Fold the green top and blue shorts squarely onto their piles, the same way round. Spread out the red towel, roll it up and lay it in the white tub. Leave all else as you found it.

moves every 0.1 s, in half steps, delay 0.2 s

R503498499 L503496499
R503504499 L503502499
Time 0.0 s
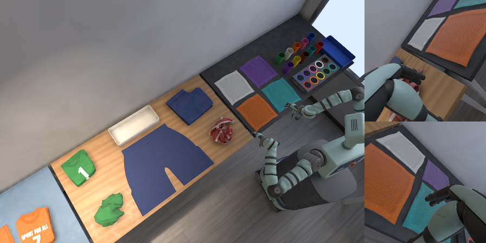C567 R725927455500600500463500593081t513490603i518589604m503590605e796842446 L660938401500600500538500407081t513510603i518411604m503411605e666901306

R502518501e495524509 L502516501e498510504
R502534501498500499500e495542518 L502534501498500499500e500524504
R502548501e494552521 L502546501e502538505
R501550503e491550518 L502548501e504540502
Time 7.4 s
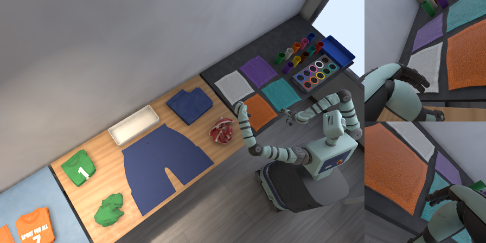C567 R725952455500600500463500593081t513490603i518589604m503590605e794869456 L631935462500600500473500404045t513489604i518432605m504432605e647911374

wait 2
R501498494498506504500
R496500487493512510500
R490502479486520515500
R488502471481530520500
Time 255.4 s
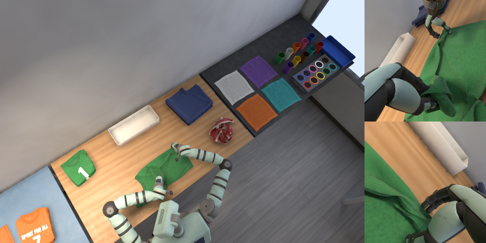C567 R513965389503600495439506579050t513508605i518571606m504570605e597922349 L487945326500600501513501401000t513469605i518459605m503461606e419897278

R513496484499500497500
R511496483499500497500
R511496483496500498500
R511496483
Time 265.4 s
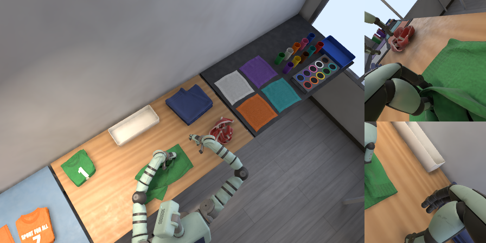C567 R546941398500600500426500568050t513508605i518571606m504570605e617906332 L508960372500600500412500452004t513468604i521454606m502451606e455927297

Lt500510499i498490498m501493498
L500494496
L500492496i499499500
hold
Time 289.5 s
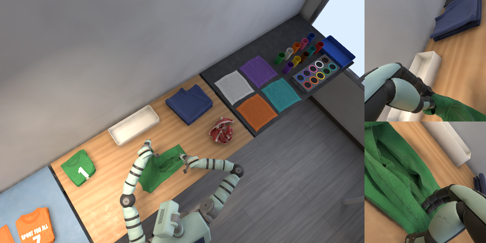C567 R528964368505600494439507579051t513508604i518571605m504570605e613915338 L467921380500600500503500400000t511468605i518459605m503459605e442898291

R500496500514500512500
R500496500513500509500
R496496504508500506500
R492496512
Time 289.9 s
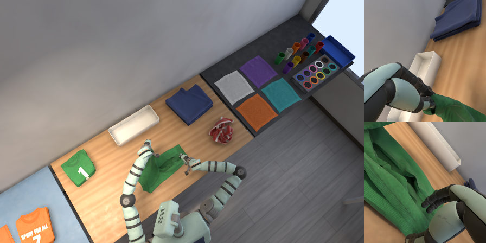C567 R527964369496600505439494579051t513508604i518571605m504571605e617912334 L467921380500600500503500400000t511468605i518459605m503459605e442899291

R489496517 L500498496
R489496517502500501500
R491496518
R491494518
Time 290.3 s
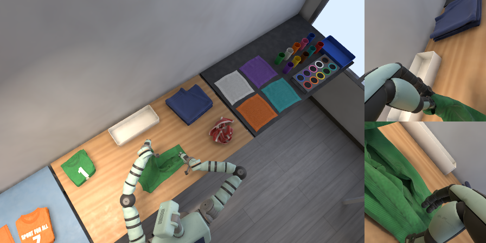C567 R526964372493599508439489578051t513508604i518571605m504571605e616915336 L467921380500600500503500400000t511468605i518459605m503459605e441899291

R490494515
R490496515502500501500
R489496517
R494492517
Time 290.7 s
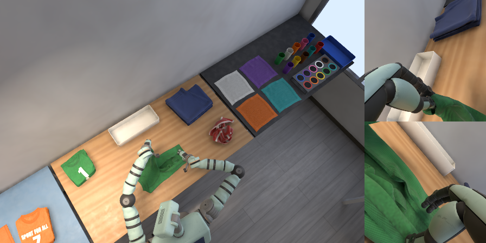C567 R524964376493599509439489578051t513508604i518571605m504571605e614917337 L468921380500600500503500400000t511468605i518459605m503459605e441899291

R507474517499494497500
R521456520496488496500
R529446522492486494500
R530446520493486492500
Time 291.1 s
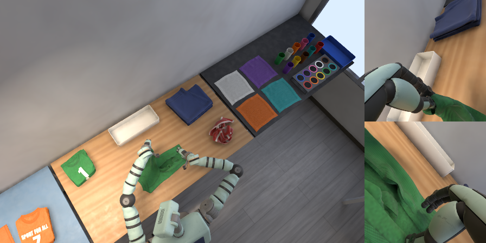C567 R523962381493599508437489577051t513508604i518571605m504571605e613917338 L467921380500600500503500400000t511468605i518459605m503459605e441899291

R529448519493486492500
R531450522493486492500
R544460529496486496500
R555474532500486500500
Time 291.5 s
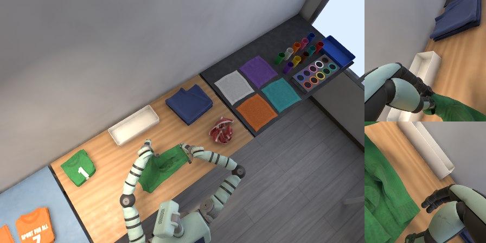C567 R531949386499600501428498569051t513508604i518571605m504571605e615911336 L467921380500600500503500400000t511468605i518459605m503459605e441899291

R562480533502488501500
R563480534501488498500
R562480536501486498500
R561480535500486500500
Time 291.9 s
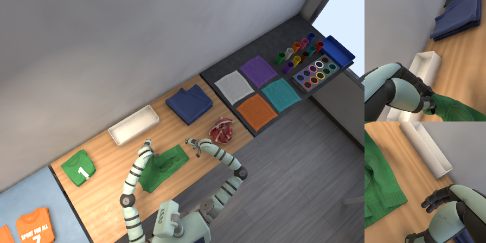C567 R541945393499600500422499563051t513508604i518571605m504571605e617908333 L468921380500600500503500400000t511468605i518459605m503459605e441899291

R562480536501488498500
R558482532501488498500
R536488518
hold
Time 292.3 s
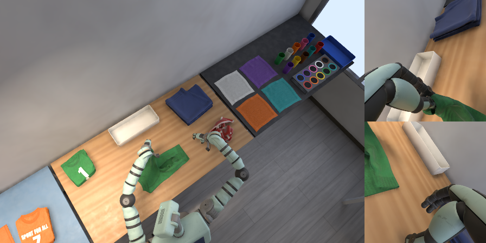C567 R555941402499600500416499554051t513508604i518571605m504571605e618907331 L467921380500600500503500400000t511468605i518459605m503459605e441899291

hold
L498496495
hold
hold
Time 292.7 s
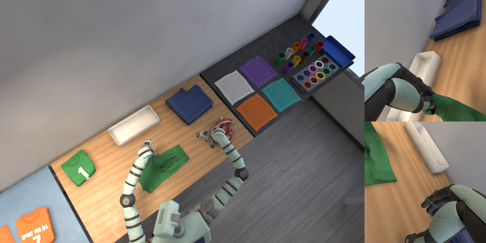C567 R560940404500600500414500551051t513508604i518571605m504571605e618908332 L467921380500600500503500400000t511468605i518459605m503459605e441899291

R500496496 L498496495 B500499500
R498496495 L497496492 B500498500
R497496492 L496498491 B501497501
R495496488 L496498491 B501496501
R492498489 L494498490 B501494501
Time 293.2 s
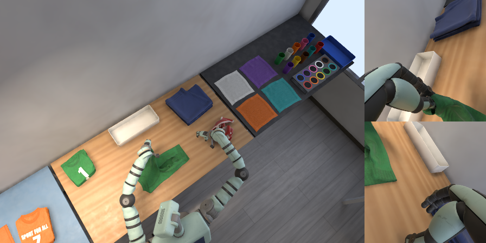C567 R560940404500600500414500552051t513508604i518571605m504571605e618908332 L467921380500600500503500400000t511468605i518459605m503459605e441898291

R493498487 L493496487 B501493501
R494496486 L491496487 B502492502
R490496484 L489496486 B502491502
R488496483500502500500 L486498484 B502489502
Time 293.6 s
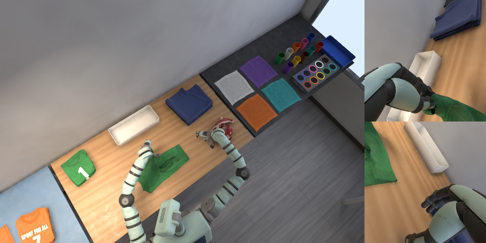C567 R560940404500600500414500551051t513508604i518571605m504571605e620907333 L467921380500600500503500400000t511468605i518459605m503459605e440899291

R488496480 L486498484500502500500 B502488502
R488496480 L488496483 B502488502
R488496480 L485496481 B502487502
R485496477 L483496480 B503486502
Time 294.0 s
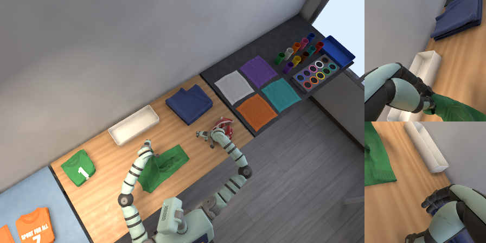C567 R560940404500600500414500552051t513508604i518571605m504571605e624906335 L467921380500600500503500400000t511468605i518459605m503459605e439899292

R485496477500502500500 L483496480498502499500 B503486503
R484496478 L483498480 B503485503
R483496476 L481498479 B503485503
R484496474 L484496478 B503484503
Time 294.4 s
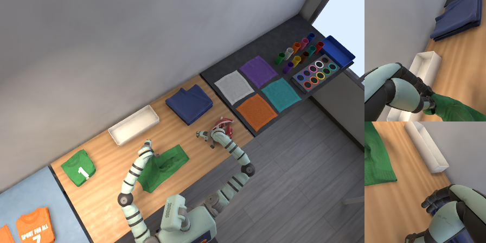C567 R560940404500600500414500552051t513508604i518571605m504571605e629904339 L468921380500600499503499400000t511468605i518459605m503459605e438899292

R484496474500502500500 L482496478501502498500 B503484503
R484496474 L482496478 B503484503
R481498475 L480498477 B503484502
R481496475 L480496478 B503484503
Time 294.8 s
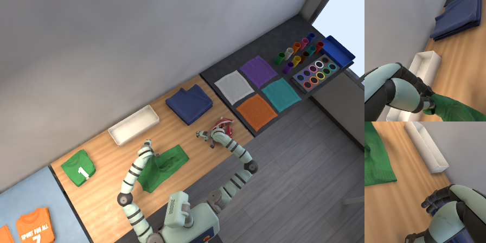C567 R560940404500600500414500552051t513508604i518571605m504571605e634903343 L468921380500600500503500400000t511468605i518459605m503459605e437900293

R484496474500502500500 L481496479500502500500 B503484503
R486496475 L484496478 B503484503
R485496477 L482496478 B503484503
R485496477 L483498480 B503485503
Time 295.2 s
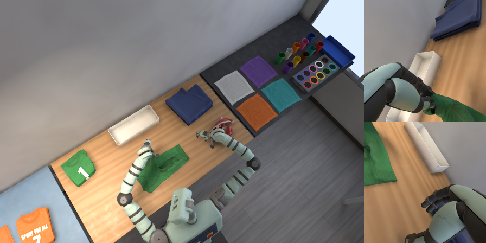C567 R560940404500600500414500552051t513508604i518571605m504571605e638902348 L468921380501600500503500400000t511468605i518459605m503459605e437901293

R485496477500502500500 L482498482500502500500 B503486502
R484496478 L483496480 B503486502
R486496479 L485496481 B503486502
R488498480 L486496484 B502487502
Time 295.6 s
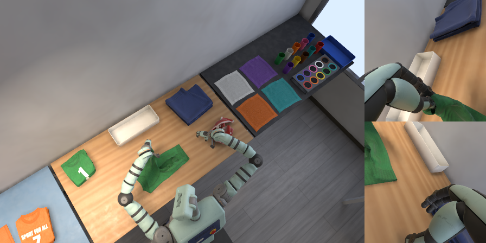C567 R560940404500600500414500552051t513508604i518571605m504571605e642902353 L468921380501600500503500400000t511468605i518459605m503459605e438901293

R489498481 L488498485 B502489502
R489496481 L488498483500502500500 B502490502
R488496483500502500500 L488496485 B502491502
R491496487 L490496488 B501492502
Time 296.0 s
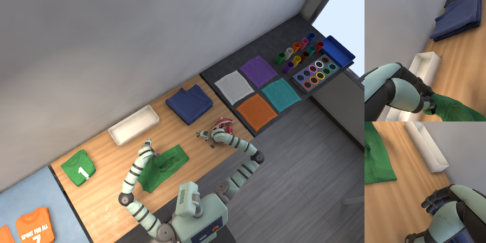C567 R561940405500600500414500551051t513508604i518571605m504571605e646902358 L468921381500600500503500400000t511468605i518459605m503459605e439902293

R493496487 L492496489 B501493501
R495496488 L494496490 B501494501
R496496491 L496496491 B501495501
R495496493 L495498493 B501496501
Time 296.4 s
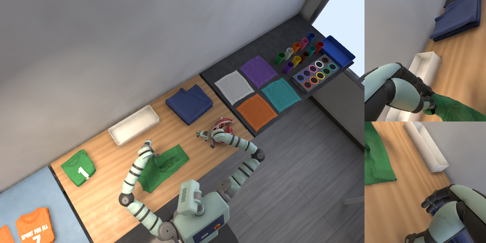C567 R560940404500600500415500552051t513508604i518571605m504571605e647902362 L468921380501600500503500400000t511468605i518459605m503459605e439902293

hold
R500498496 L498496495 B500499500
L498496495
hold
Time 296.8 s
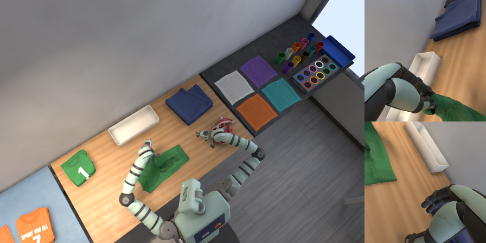C567 R560940405500600500414500552051t513508604i518571605m504571605e648903364 L468921381501600500503500400000t511468605i518459605m503459605e440902293

hold
hold
L508506502500506500500
L518514505500510500500
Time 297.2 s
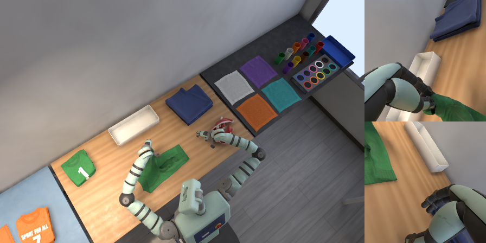C567 R561940404500600500414500552051t513508604i518571605m504571605e648903363 L468921380501600500503500400000t511468605i518459605m503459605e440902293

L520518505500512500500
L520516505500514500500
L521516504502514501500
L522518505502512501500
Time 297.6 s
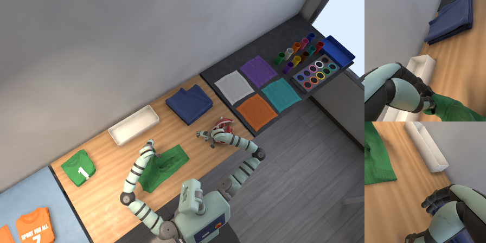C567 R561940404500600500414500552051t513508604i518571605m504571605e648903363 L472925382500600499495499400000t511468605i518459605m503459605e441904295

L521518506501512498500
L520516505501512498500
L520516505500514500500
L520516505500514500500
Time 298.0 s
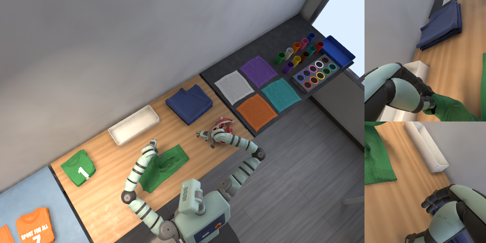C567 R561940404500600500414500552051t513508604i518571605m504571605e648903363 L477930384501600500484500401000t511468605i518459605m503459605e442909298

L520518505500512500500
L520518505502512501500
L523518503502512501500
L528518498500514500500
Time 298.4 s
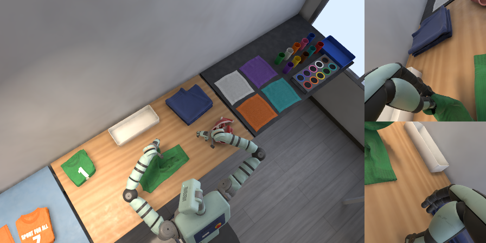C567 R561940404500600500414500552051t513508604i518571605m504571605e648903363 L481934386500600500476500403000t511468605i518459605m503459605e443911300

L526518497500514500500
L526520497501512498500
L528520498501512498500
L526518497500514500500
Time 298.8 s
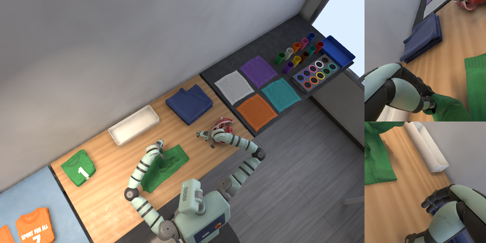C567 R561940404500600500414500552051t513508604i518571605m504571605e648903363 L487939387500600500466500406000t511468605i518459605m503459605e445915302

L527518496500514500500
L529518497500512500500
L528518498500512500500
L526520497500514500500
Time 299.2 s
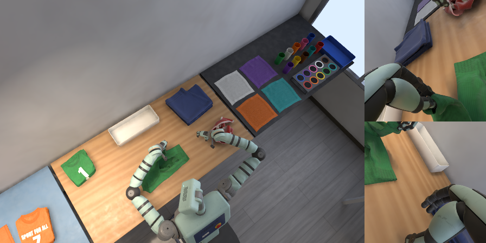C567 R561940404500600500414500552051t513508604i518571605m504571605e648903363 L493944387500600500457500410000t511468605i518459605m503459605e446918304

L527520496496514504500
L529518497491512509500
L529518497489512512500
L530520495489512512500
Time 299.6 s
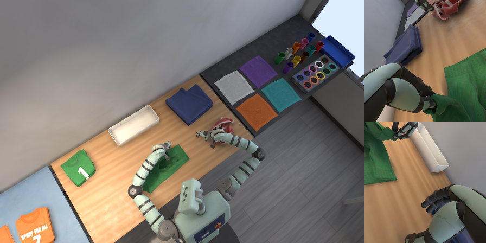C567 R561940404500600500414500552051t513508604i518571605m504571605e648903363 L499949386498600497448497415000t511468605i518459605m503459605e449921307

L529518497489514512500
L529518497489514512500
L529518497490512511500
L527518496492512512500
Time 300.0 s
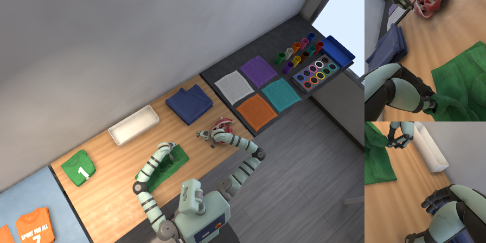C567 R561940404500600500414500552051t513508604i518571605m504571605e648903363 L505954386487599489440484421000t511468605i518459605m503459605e456920312

L516510495
L504500496499502502500
hold
hold
